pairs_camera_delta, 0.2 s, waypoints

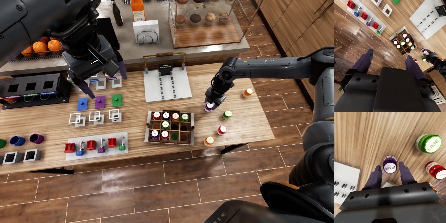R 246 -43 868, 0 40 91, 65 69 -31, 49. L -170 -81 431, 0 40 91, 80 -55 24, 94. Base. Camera 1606, 0 -40 -91

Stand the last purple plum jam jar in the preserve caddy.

R: position x=+0 y=+6 z=+11 rotation rx=-0.1 ry=+0.1 rz=+0.4 | L: position x=+0 y=+0 z=+0 | base forward=+0 left=+0 turn_left=+0.0
